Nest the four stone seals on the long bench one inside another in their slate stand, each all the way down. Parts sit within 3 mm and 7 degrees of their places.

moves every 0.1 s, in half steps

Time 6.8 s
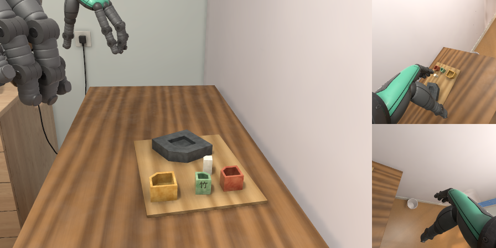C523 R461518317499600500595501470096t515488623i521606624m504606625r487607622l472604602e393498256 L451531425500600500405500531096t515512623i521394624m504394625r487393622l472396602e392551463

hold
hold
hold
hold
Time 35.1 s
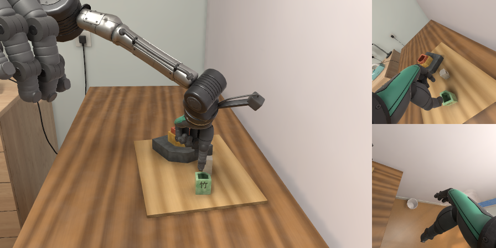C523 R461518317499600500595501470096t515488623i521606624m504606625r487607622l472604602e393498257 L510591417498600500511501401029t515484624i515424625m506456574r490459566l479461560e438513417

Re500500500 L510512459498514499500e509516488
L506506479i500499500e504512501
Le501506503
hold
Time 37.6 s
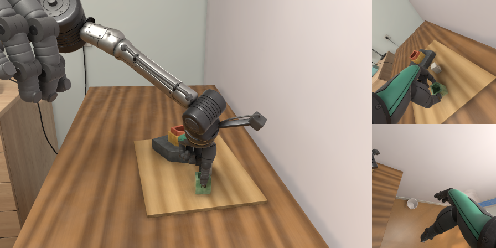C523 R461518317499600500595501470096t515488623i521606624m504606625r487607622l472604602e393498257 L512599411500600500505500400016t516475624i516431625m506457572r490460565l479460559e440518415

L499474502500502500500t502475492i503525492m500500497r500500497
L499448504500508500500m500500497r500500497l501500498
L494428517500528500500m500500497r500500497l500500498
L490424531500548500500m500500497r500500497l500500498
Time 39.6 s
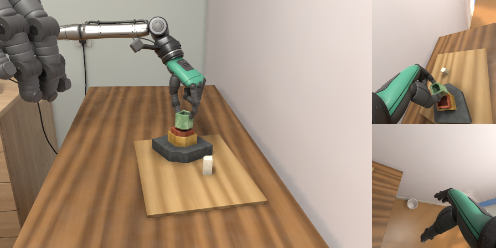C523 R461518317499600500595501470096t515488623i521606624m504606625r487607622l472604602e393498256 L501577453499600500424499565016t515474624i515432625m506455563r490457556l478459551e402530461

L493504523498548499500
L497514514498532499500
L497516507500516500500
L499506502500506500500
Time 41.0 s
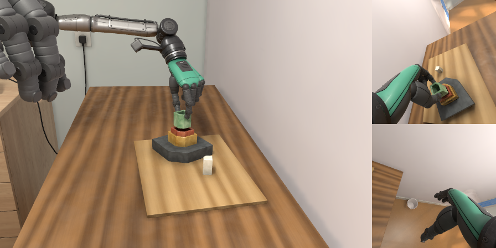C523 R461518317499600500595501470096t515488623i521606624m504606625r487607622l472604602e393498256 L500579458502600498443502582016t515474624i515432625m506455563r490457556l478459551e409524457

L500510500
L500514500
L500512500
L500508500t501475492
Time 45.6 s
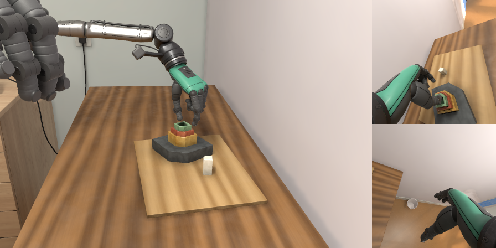C523 R461518317499600500595501470096t515488623i521606624m504606625r487607622l472604602e393497256 L504582450501600499423501564023t515479625i515425626m506457574r490460566l479461559e405527460

L542500424501430503500t501488498i502513498m500500498r500500498l500500498
L543506422501428503500t500499500i500502500m500500501r499500500l500500501
L540516425502432501500m500500501r500500501l500500501
L533538438502442501500
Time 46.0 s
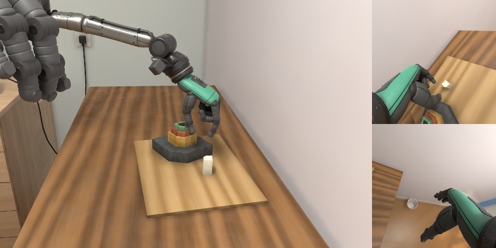C523 R461518317499600500595501470096t515488623i521606624m504606625r487607622l472604602e393497257 L513584434500600500402500519019t515477624i515429626m506457574r490460566l479461560e407520457

L524554456501458503500
L511554476499476502500
L504542491t500501500
L501522498500498500500
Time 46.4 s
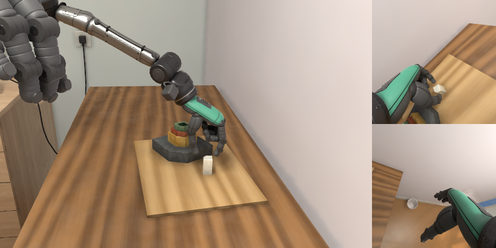C523 R461518317499600500595501470096t515488623i521606624m504606625r487607622l472604602e393498256 L515594430498600500400498504021t515478625i515428626m506457574r490460566l479461560e415513450

hold
hold
hold
hold
hold
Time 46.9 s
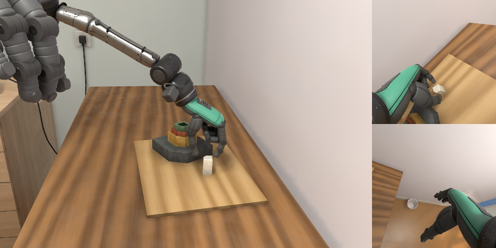C523 R461518317499600500595501470096t515488623i521606624m504606625r487607622l472604602e393498256 L515594430498600500400498504021t515479625i515428626m506457574r490460566l479461560e415513449

hold
L501502503501498498500
L504504506
L505504504501498496500
L505506504
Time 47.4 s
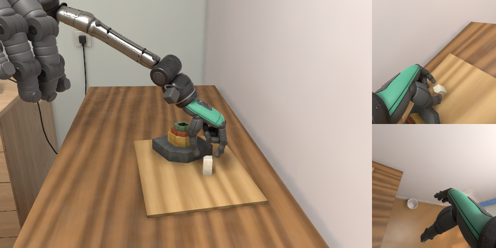C523 R461518317499600500595501470096t515488623i521606624m504606625r487607622l472604602e393498256 L516595430500600501400500502021t515479625i515428626m506457574r490460566l479461560e416513449

L503512503
L499520502t500496500i500504500
L500518500t500494500i500506500
L500512500i500506500
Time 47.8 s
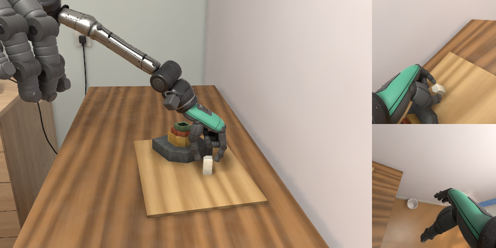C523 R461518317499600500595501470096t515488623i521606624m504606625r487607622l472604602e393498256 L516598431501600501400501502016t515475625i515431626m506457574r490460566l479461560e417514448

L500506500t500495500i500506500
Lt500495500i500506500
Lt500495500i500507500
Lt500499499i500503499
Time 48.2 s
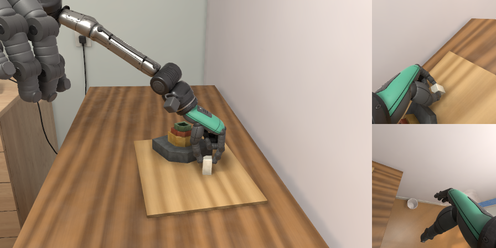C523 R461518317499600500595501470096t515488623i521606624m504606625r487607622l472604602e393498256 L517599431501600501400501502009t515471625i515436626m506457574r490460566l479461560e417514448

Lt501492498i502510497m500500499r500500498l500500499
Lt502484495i503516494m500500497r500500497l501500497
Lt502479493i503519493
Lm500500497r500500497l501499497
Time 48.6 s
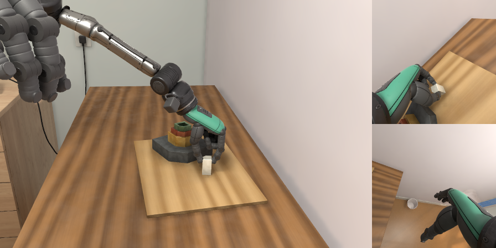C523 R461518317499600500595501470096t515488623i521606624m504606625r487607622l472604602e393498256 L517599431501600501400501502008t515470624i516439625m506456572r490460564l479461558e417514448

L500494500t502479493i503520493m500500497r500500497
L500472500498498499500m500500497r500500497l500500498
L497448503500494500500m500500497r500500497l500500498
L492424510500478500500
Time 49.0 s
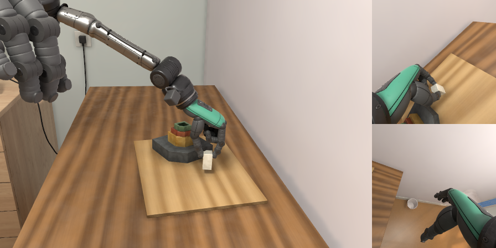C523 R461518317499600500595501470096t515488623i521606624m504606625r487607622l472604602e393498256 L517595431501600500400501501007t515470624i515439626m506456569r491460561l479460555e415513449

L488412519500458500500m500500497r500499497l500499498
L484426526500440500500
L481450531500428500500m500500497l500499498e497440469
L480472535501422503500m500500497r499499499
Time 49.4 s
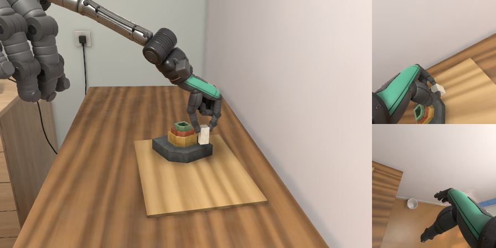C523 R461518317499600500595501470096t515488623i521606624m504606625r487607622l472604602e393497256 L514580435501600500405501468007t515470624i515439626m507456566r491459558l479459553e412502447

L480484535501420503500
L481490533502420501500
L481490533500420500500m500499499r500499499l500499499
L481490533500422500500e532488457
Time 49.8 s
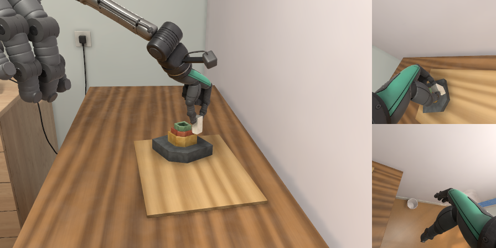C523 R461518317499600500595501470096t515488623i521606624m504606625r487607622l472604602e393497256 L509576443501600500445500417008t515470624i515439626m507456563r490458557l478459551e416496439

L481490533501422503500e535504466
L481490533501422503500e535518477
L479490533499422502500
L479490533500422500500
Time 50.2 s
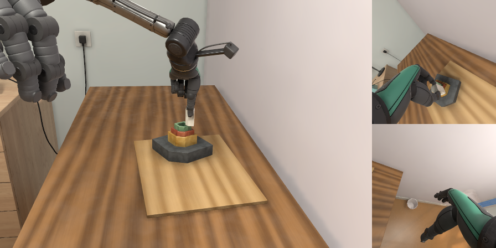C523 R461518317499600500595501470096t515488623i521606624m504606625r487607622l472604602e393497256 L505574450501600499499499400008t515470624i515439626m507455562r490458556l478458551e423498433

L482490530500424500500e536534480
L485492528499432502500e534542485
L485496527499440502500
L489506517502456501500
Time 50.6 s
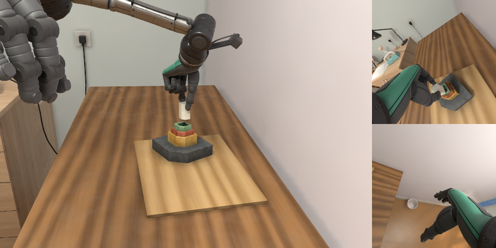C523 R461518317499600500595501470096t515488623i521606624m504606625r487607622l472604602e393498256 L501572456501600499549499413008t515470624i515439626m507455562r490458556l478458551e430506429

L492514510502474501500
L496512505499488502500
hold
hold
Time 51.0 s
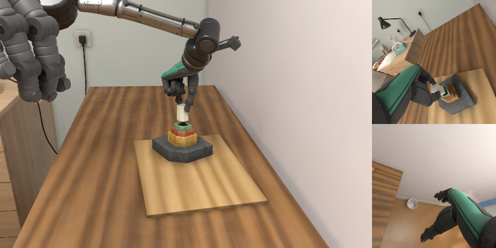C523 R461518317499600500595501470096t515488623i521606624m504606625r487607622l472604602e393498256 L500574458500600499560499420008t515470624i515439626m507455562r490458556l478458551e432509428

hold
hold
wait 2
L500506500503502499500
L500510500503504499500
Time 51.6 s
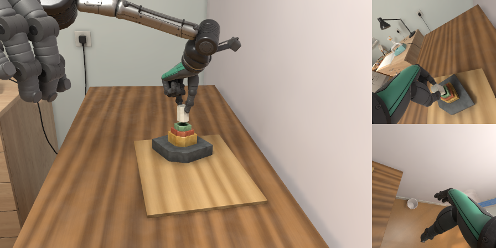C523 R461518317499600500595501470096t515488623i521606624m504606625r487607622l472604602e393498256 L500575458500600500559500419008t515470624i515439626m507455562r490458556l478458551e432509428

L500512500
L500512500
L500514500
L500514500
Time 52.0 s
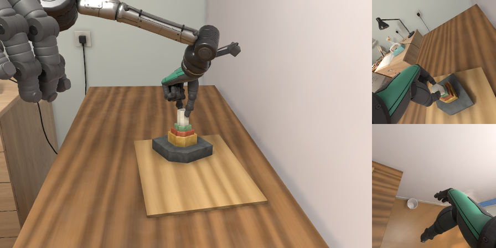C523 R461518317499600500595501470096t515488623i521606624m504606625r487607622l472604602e393498256 L501578458500600500558500418008t515470624i515439626m507455562r490458556l478458551e432510428

hold
hold
hold
hold
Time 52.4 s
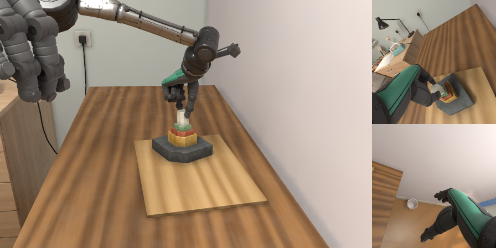C523 R461518317499600500595501470096t515488623i521606624m504606625r487607622l472604602e393498256 L501579458501600501558500418008t515470624i515439626m507455562r490458556l478458551e432510428

hold
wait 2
L500506500t504471488i506529486m500500501
L500510500t504465484i507534482r500499500
L501514498501500503500
